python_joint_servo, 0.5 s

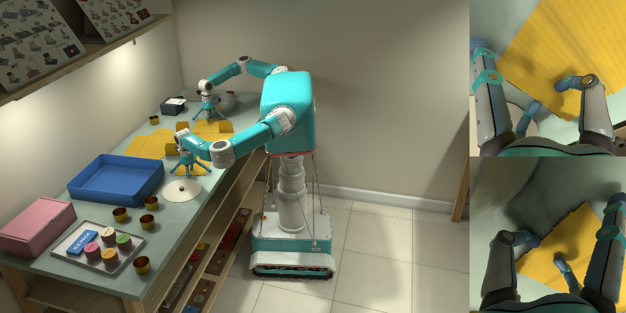R joints 76 65 -75 96 95 -75 -45, 497 -281 3, 0 13 -99, -2 99 13, 31, tips 0 -23 112, 96 0 109, 0 22 111, -96 0 109. L joints 68 65 -65 100 -90 80 -41, 482 288 2, 0 -11 -99, 3 -99 11, 32, tips 0 22 111, 95 0 109, 0 -24 111, -97 0 108. Torso joints 337. Base. Camera -28 1883 1084, 15 -84 -52, -99 -13 -8
right.servo_j([1.329, 1.134, -1.317, 1.676, 1.660, -1.301, -0.792])
right.gripper.move(0.031)
right.move_thumb(0.000, -0.023, 0.112)
right.move_index(0.096, 0.000, 0.109)
right.move_middle(0.000, 0.022, 0.111)
right.move_ring(-0.096, 0.000, 0.109)
left.servo_j([1.192, 1.142, -1.134, 1.741, -1.572, 1.405, -0.713])
left.gripper.move(0.032)
left.move_thumb(0.000, 0.022, 0.111)
left.move_index(0.095, 0.000, 0.109)
left.move_middle(0.000, -0.024, 0.111)
left.move_ring(-0.097, 0.000, 0.108)
torso.move(0.337)
base.move(0.000, 0.000, 0.000)

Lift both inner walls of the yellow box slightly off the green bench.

right.servo_j([1.332, 1.128, -1.314, 1.674, 1.666, -1.303, -0.791])
right.gripper.move(0.029)
right.move_thumb(0.000, -0.020, 0.112)
right.move_middle(0.000, 0.021, 0.111)
left.servo_j([1.197, 1.135, -1.133, 1.743, -1.567, 1.406, -0.707])
left.gripper.move(0.018)
left.move_index(0.097, 0.000, 0.108)
left.move_middle(0.000, -0.019, 0.112)
left.move_ring(-0.096, 0.000, 0.108)
